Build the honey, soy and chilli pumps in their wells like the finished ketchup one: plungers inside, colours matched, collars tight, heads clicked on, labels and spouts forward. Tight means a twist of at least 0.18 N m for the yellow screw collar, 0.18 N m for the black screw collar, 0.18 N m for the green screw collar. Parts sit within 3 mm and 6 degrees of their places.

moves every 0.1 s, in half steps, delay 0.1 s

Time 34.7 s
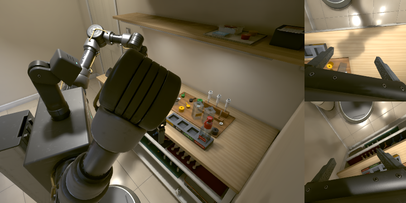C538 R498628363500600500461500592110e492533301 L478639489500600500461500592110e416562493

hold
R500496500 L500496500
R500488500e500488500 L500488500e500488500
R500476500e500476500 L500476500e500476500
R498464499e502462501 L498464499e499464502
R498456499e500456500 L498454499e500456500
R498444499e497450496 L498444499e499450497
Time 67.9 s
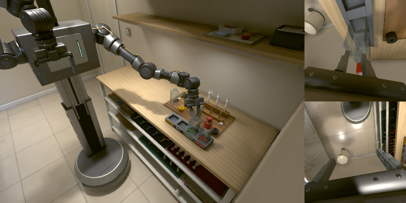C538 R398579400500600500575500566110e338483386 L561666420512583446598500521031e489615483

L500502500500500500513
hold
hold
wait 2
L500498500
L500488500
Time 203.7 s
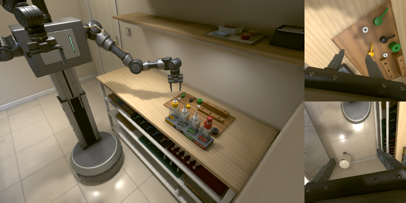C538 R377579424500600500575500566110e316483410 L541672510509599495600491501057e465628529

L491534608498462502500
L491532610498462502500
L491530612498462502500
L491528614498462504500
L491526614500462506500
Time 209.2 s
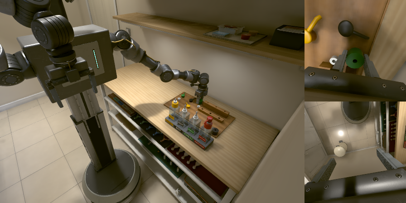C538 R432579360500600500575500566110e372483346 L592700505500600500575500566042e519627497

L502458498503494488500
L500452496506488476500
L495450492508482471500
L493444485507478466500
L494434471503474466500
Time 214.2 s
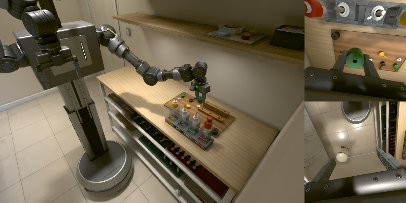C538 R407579389500600500575500566110e347483375 L571650443515599500444509582042e496622478

L473476411496468522500
L475494438501476516500
L479512462503484512500
L487516485
hold
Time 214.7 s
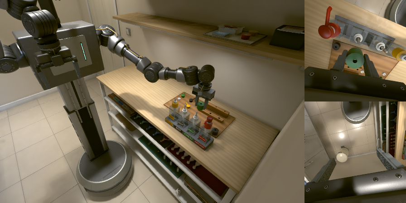C538 R407579389500600500575500566110e347483375 L565648426500600501426499567042e499608463

hold
hold
hold
L491500491500484500500
L483502483500470500500
L476504476500462500500
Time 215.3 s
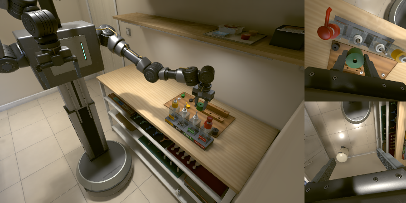C538 R407579389500600500575500566110e347483375 L565649426500600500424500565042e499608463

L476504476500462500500
L480510480500462500500
L487516487500466500500
L494526496500476500500
L500528500
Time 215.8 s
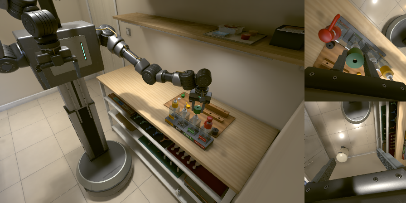C538 R407579389500600500575500566110e347483375 L560651421500600500407500538042e496610460

L500528500
L500522500
L500520500
L500518500
L500518500
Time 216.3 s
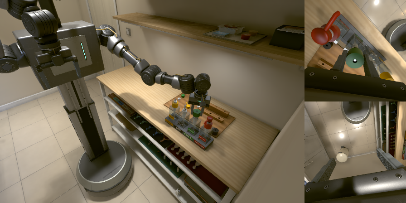C538 R407579389500600500575500566110e347483375 L560657421500600500406500534042e495611460

L500518500
L498514500
hold
L500500500
hold
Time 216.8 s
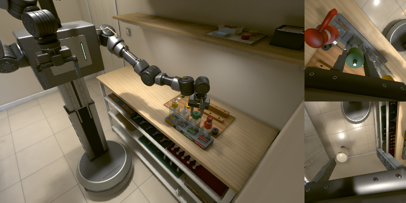C538 R407579389500600500575500566110e347483375 L560661421500600500406500534042e494611460

hold
L500500502
L502502502
L502504502
L502504500
L500504500
L500502500500494500500
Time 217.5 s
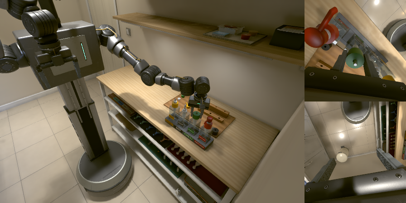C538 R407579389500600500575500566110e347483375 L560661421500600500406500534042e495611460

L500504500500462500500
L502506498500426500500
L502508498500402500500
L502508498502396500500e504472480
L504502498500396500500
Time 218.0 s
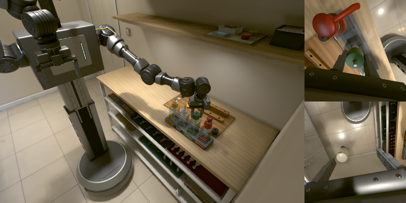C538 R407579389500600500575500566110e347483375 L561663421500600500401500485042e495607456

L504502500500404500500
L502502502500436500500
L498504502
hold
hold
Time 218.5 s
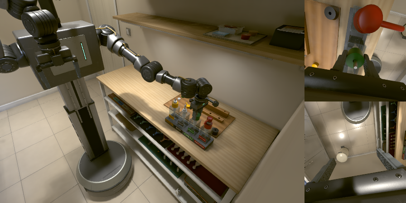C538 R407579389500600500575500566110e347483375 L561663421499600500424499435042e496601453

hold
hold
L500500500
hold
hold
L500500498500544500500
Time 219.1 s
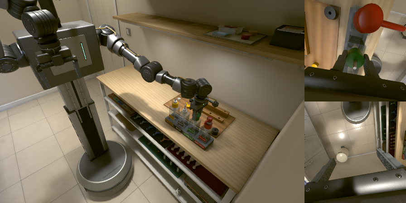C538 R407579389500600500575500566110e347483375 L561664421500600500424500435042e496602453

L498500498498590500500
L498500498498616500500
L498500500498618500500
L498500500498618500500
L498500500498618500500
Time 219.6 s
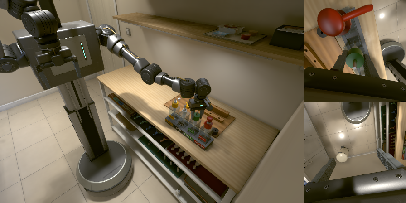C538 R407579389500600500575500566110e347483375 L561664421499600500400499507042e495609458

L498500500498620500500
L498500500498620498500
L498500502498618498500
L498500502498618498500
L500500502498618500500
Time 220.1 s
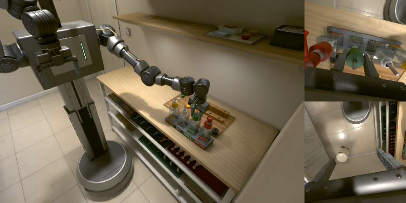C538 R407579389500600500575500566110e347483375 L560664421500600500453500588042e494614462

L502500502500618500500
L502500502500618500500
L502500502498618498500
L502500502498618498500e519482512
L502500502498618498500
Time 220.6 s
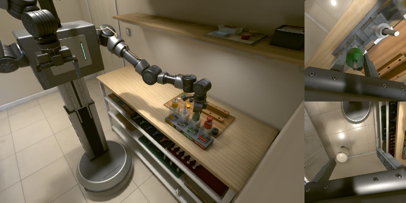C538 R407579389500600500575500566110e347483375 L560664422499600500541500591042e496612464

L504500502500618500500
L504500500500618500500
L504500500500618500500
L502500500498620500500
L504500498498618500500
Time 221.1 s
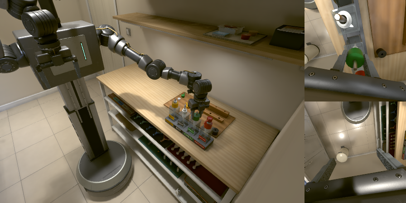C538 R407579389500600500575500566110e347483375 L561664422500600500600500504042e504601467

L504500498498618500500
L504500498500620498500
L502500498500618498500
L502500496500620498500
L502500496498620498500e502492498
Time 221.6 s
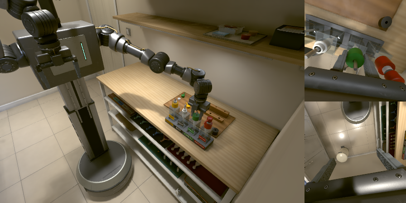C538 R407579389500600500575500566110e347483375 L561664422499600500565500424042e507593466

L502500496498620498500e498504496
L502500494498618498500e498504498
L502500494498620498500e498504498
L502500494498618498500
L500500496498620498500e500496496
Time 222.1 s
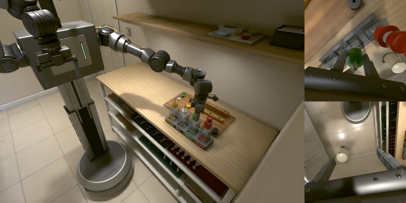C538 R407579389500600500575500566110e347483375 L561664421499600500470500405042e507592465

L500500496498612500500e498506500
L500500498498574500500
L500500498500534500500
hold
hold
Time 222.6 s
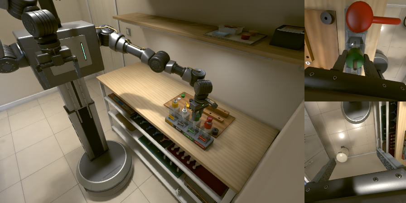C538 R407579389500600500575500566110e347483375 L561664421499600500414499449042e507592465

hold
L500500500500500500511
hold
hold
L500500500498492500500
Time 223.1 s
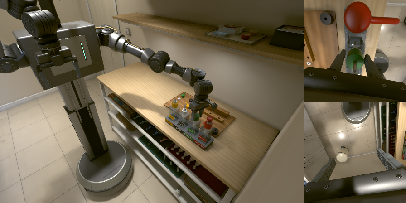C538 R407579389500600500575500566110e347483375 L561664421499600501414500450053e507592465

L500500500500456500500
L500500502500416500500e494526505
L498500502500390500500
L498500504500384498500
L498500502500384500500
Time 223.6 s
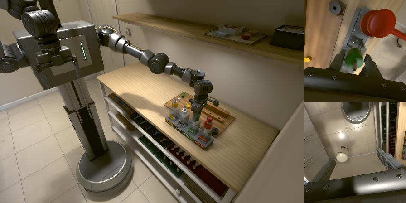C538 R407579389500600500575500566110e347483375 L561664421500600500445500416053e506596466

L498500502500384500500
L498500500500384500500
L498500502500386500500
L500500502500386500500e470546494
L500500500500384500500
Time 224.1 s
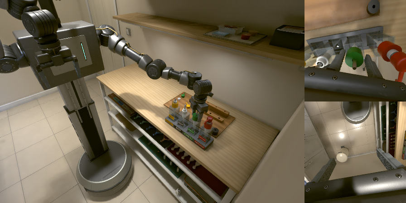C538 R407579389500600500575500566110e347483375 L561664421500600500539500408053e502605466

L498500500500384500500
L498500500500386500500
L498500500500384500500
L500500500500384500500
L500500500500386500500
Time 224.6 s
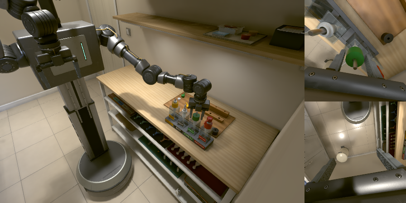C538 R407579389500600500575500566110e347483375 L561665421500600499600500492053e496613463

L500500500500386500500
L500500500500386500500
L500500500500386500500
L500498500500384500500
L500500500500386502500
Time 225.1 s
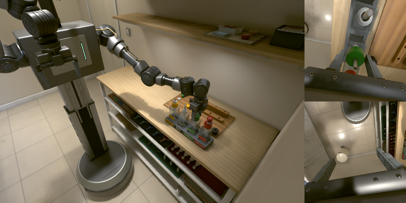C538 R407579389500600500575500566110e347483375 L561665421500600499570500571053e494613462

L500498500500386500500
L500500500500384500500
L498500500500384500500
L500498500500386502500
L500500500500386500500
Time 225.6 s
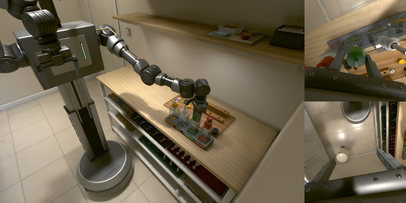C538 R407579389500600500575500566110e347483375 L561665421500600499479501598053e494609457

L500498500500386500500
L498500500500386500500
L500498500500386500500
L500500500500386500500
L500498500500386500500
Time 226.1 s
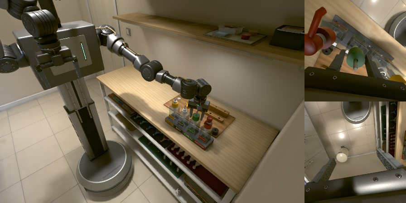C538 R407579389500600500575500566110e347483375 L561665421500600500404501528053e496596450

L500498500500386502500
L500498500500386502500e506482498
L500500502500384500500e500500500
L500500502500392500480
L500500500500426500500
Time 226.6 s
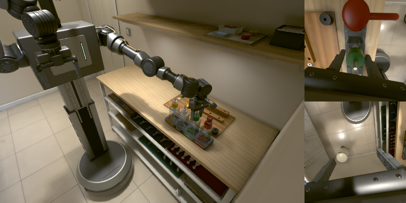C538 R407579389500600500575500566110e347483375 L561664421500600500417500444053e498592450

L500500498500466500500
hold
hold
hold
hold
hold
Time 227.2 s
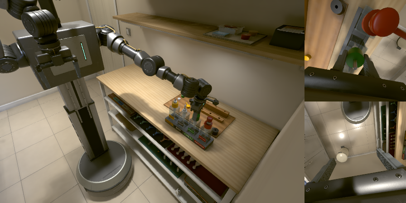C538 R407579389500600500575500566110e347483375 L561664421500600500440500420042e498591450

L500500500500544500500
L500500502500588500500e494522503
L500500502500612500500
L500500500500616500500
L500500500500616500500
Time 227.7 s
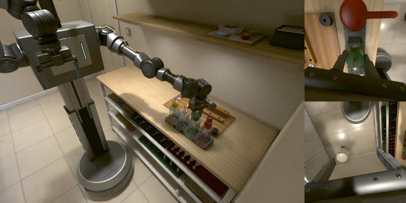C538 R407579389500600500575500566110e347483375 L561664421500600500407500464042e497594450

L500500500500616500500e491544515
L500500502500616500500
L500500502500616498500
L500500500500616498500
L500500500500618498500
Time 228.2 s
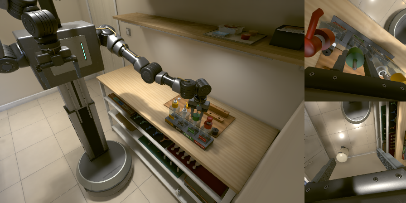C538 R407579389500600500575500566110e347483375 L561665421500600500425500566042e495606455

L500500500500616500500
L502500500500616500500
L502500500500616500500
L502500500498616498500
L500500500498616498500
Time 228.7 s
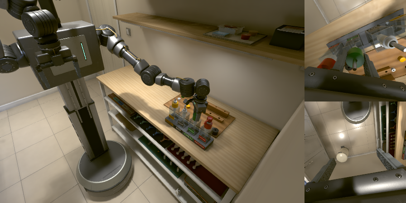C538 R407579389500600500575500566110e347483375 L561665421499600500514500599042e495612460

L500500500498616498500
L500500498500614500500
L500500498500616500500
L500500498500616500500
L500502500498614500500
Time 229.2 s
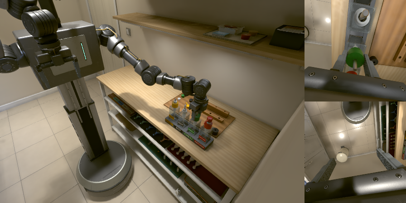C538 R407579389500600500575500566110e347483375 L561665421500600501585500552042e495613463

L500502500498616500500
L500502498498616500500
L500500498500616500500
L500500498500616500500
L500500498500616500500
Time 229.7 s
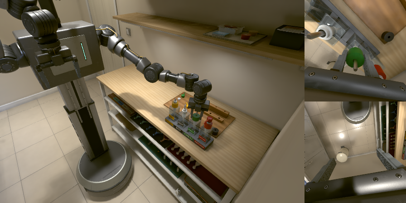C538 R407579389500600500575500566110e347483375 L561665421500600500586500449042e500608465

L500502498498616500500
L500502500498614500500
L500502500498614500500
L500502498500614500500e514468499
L500502498500610500500
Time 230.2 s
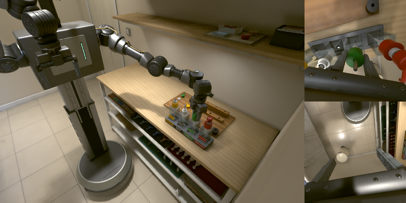C538 R407579389500600500575500566110e347483375 L561665421500600500506500400042e505598466

L500500498500580500500
L500500500498544500500
L500500500498522500500
L500500500498518500500
L500500498500518500500
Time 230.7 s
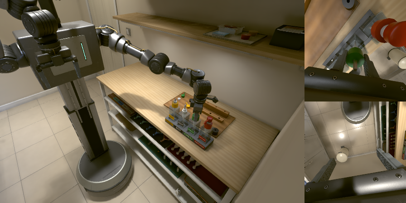C538 R407579389500600500575500566110e347483375 L561665422500600500464500407042e507595466

L500500498500516500500
L500500498500516500500
L500500500498518500500
L500500500498518500500
L500500500498518500500
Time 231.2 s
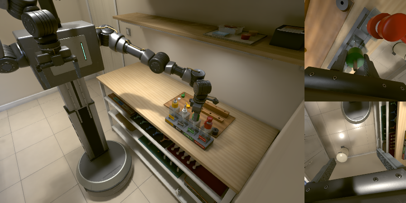C538 R407579389500600500575500566110e347483375 L561665421500600500451500413042e507594466

L500500498500518500500
L500500498500518500500
L500500498500518500500
L500500498498518500500
L500500498498520500500
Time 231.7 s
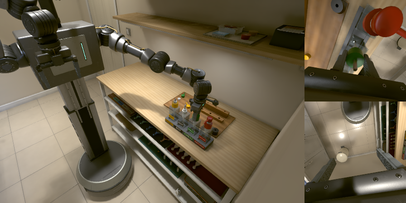C538 R407579389500600500575500566110e347483375 L561665421500600501440501420042e507593466

L500500500500500500500
hold
hold
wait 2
L500500500500500500513
hold
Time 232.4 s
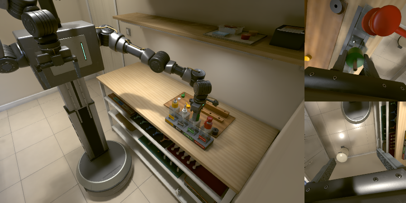C538 R407579389500600500575500566110e347483375 L561665421500600501439500421042e507592465

hold
hold
hold
L500482500
L500456500
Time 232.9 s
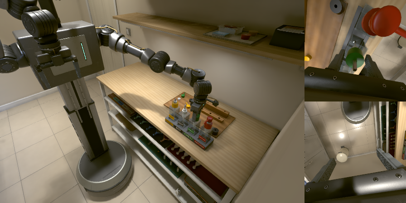C538 R407579389500600500575500566110e347483375 L561665421500600501439500421055e507592465

L500430500
L500418502500498500490
L514424505500486496500
L535444511503470492500
L558476523501454488500
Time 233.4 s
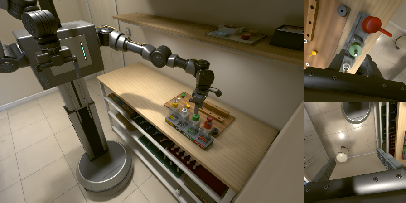C538 R407579389500600500575500566110e347483375 L564648422502600501446502416045e510583466

L575504534499442486500
L578530547497434486500
L572546556497430488500
L559558565495430490500
L544560570493428489500
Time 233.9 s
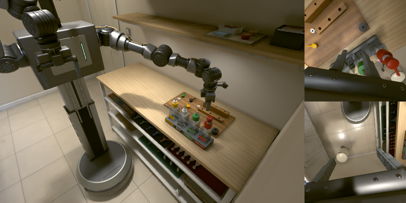C538 R407579389500600500575500566110e347483375 L580654434510599503497503400045e511586470

L530566577493428491500e498564548
L519566582491428493500
L505566587490428495500
L494564594490428495500
L482562597490430497500
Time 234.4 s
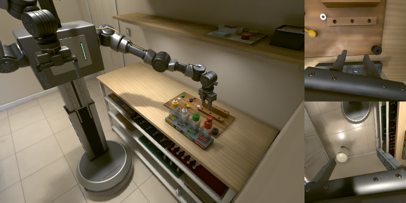C538 R407579389500600500575500566110e347483375 L584670454514599503556495417045e510604484

L472556598490432499500
L464550599490434503500
L458544599490438505500
L452538598491438507500
L446532598493438511500
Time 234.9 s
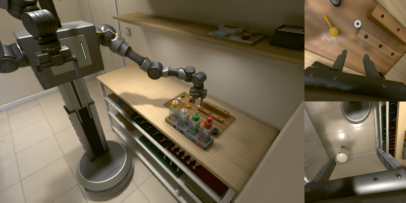C538 R407579389500600500575500566110e347483375 L575682478510599501591491460045e499625499

L451522584495442514500
L461514559495450516500
L475506530497466512500
L489502511
hold
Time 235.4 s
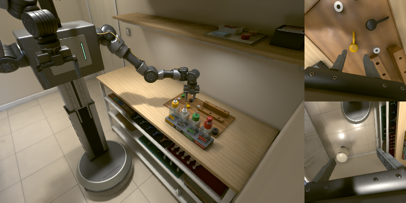C538 R407579389500600500575500566110e347483375 L567685491500600499600500495045e493631502

hold
hold
L498522498
L496546496
L496564496
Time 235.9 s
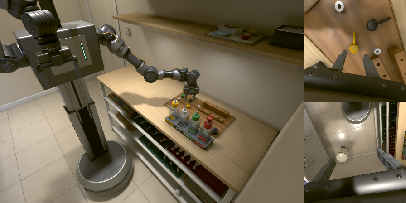C538 R407579389500600500575500566110e347483375 L567688491500600500600500494045e493631502

L498562496
L500550498
L498534498
L500518500
hold
